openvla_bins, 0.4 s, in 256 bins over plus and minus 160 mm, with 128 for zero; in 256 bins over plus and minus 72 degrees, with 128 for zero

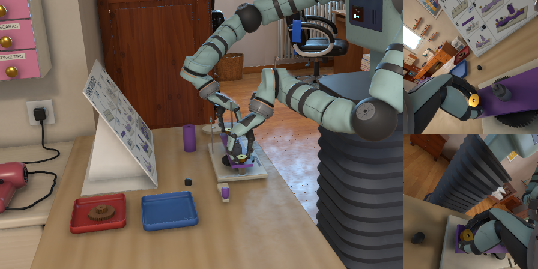R 82 -16 1423, 5 94 34, 88 11 -46, 25, tips 13 20 105, 20 57 106, 5 58 105. L 102 56 1219, 5 94 34, 85 -22 48, 24, tips 13 -20 104, 20 -57 105, 5 -57 105. Base. Camera 529, -6 -94 -34

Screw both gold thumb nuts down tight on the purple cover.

128 128 128 129 140 132 19 128 135 126 127 125 127 128 125 127 128 128 128 129 140 132 20 128 124 127 127 130 127 128 130 127 128 128 128
